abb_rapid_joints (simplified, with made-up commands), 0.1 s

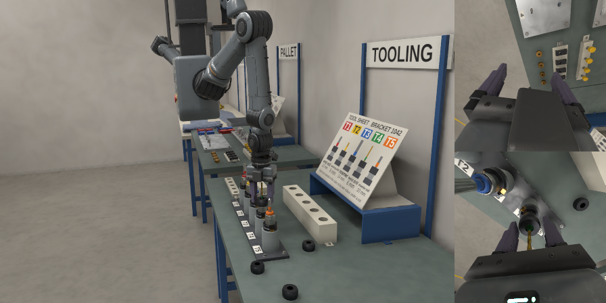R joints -26 134 -55 132 -1 -4 -121, 158 -518 967, 0 -1 -100, 81 -59 0, 51. L joints 45 143 -74 131 -56 16 154, 100 581 1108, 0 0 -100, 91 -41 0, 94. Torso joints 508. Base. Camera -149 -1667 1446, 16 96 -25, 98 -18 -5
T_ROB_R: MoveAbsJ [-25.8,133.9,-55.2,131.9,-0.9,-3.6,-120.6], v10, fine, tool0;
T_ROB_R: g_MoveTo 50.8;
T_ROB_L: MoveAbsJ [44.7,142.8,-74.4,130.7,-55.7,16.2,153.6], v10, fine, tool0;
T_ROB_L: g_MoveTo 94.0;
Set_torso [508.2];
Set_base [0.0,0.0,0.0];

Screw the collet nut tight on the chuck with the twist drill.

T_ROB_R: MoveAbsJ [-28.9,135.6,-54.7,131.7,2.1,-2.9,-146.6], v150, fine, tool0;
T_ROB_L: MoveAbsJ [44.7,142.9,-74.3,130.7,-55.7,16.4,153.6], v10, fine, tool0;
Set_base [0.1,0.0,0.0];
